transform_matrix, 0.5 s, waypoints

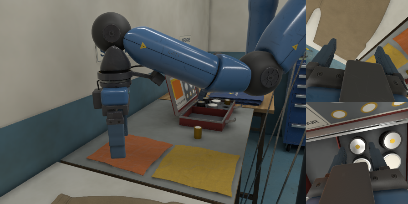R 202 -560 97, 29 -17 -94, -50 -86 1, 55. L 600 260 233, 0 0 -100, 0 -100 0, 94. Base. Camera 550 738 457, -5 -96 -28, -100 6 -3
right matrix: 0.815 -0.503 0.288 0.202 -0.472 -0.864 -0.174 -0.560 0.336 0.006 -0.942 0.097; gripper: 0.055
left matrix: 1.000 0.000 -0.001 0.600 0.000 -1.000 0.000 0.260 -0.001 0.000 -1.000 0.233; gripper: 0.094
base: 0.000 0.000 0.000

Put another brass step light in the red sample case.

right matrix: 0.868 -0.497 -0.007 0.300 -0.497 -0.868 0.001 -0.393 -0.006 0.003 -1.000 0.121
left matrix: 1.000 0.000 0.000 0.600 0.000 -1.000 0.000 0.260 0.000 0.000 -1.000 0.233
